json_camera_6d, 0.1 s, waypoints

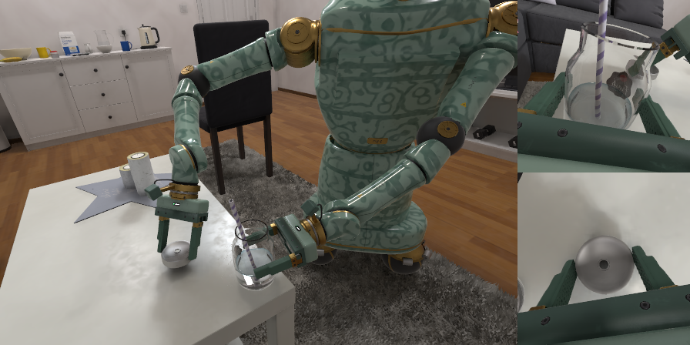R -185 177 644, -12 99 -1, -94 -11 33, 72. L -11 173 589, -93 32 -18, -31 -42 85, 87. Camera 944, -6 -89 -46
{"right": {"position": [-0.185, 0.177, 0.644], "rotation": [-0.327, -0.050, -0.944, -0.938, -0.106, 0.331], "gripper": 0.072}, "left": {"position": [-0.011, 0.173, 0.589], "rotation": [-0.196, -0.851, -0.487, -0.313, -0.416, 0.854], "gripper": 0.087}}

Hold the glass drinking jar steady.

{"right": {"position": [-0.183, 0.196, 0.655], "rotation": [-0.331, -0.050, -0.942, -0.936, -0.109, 0.335], "gripper": 0.061}, "left": {"position": [-0.011, 0.171, 0.589], "rotation": [-0.194, -0.851, -0.488, -0.313, -0.418, 0.853], "gripper": 0.077}}
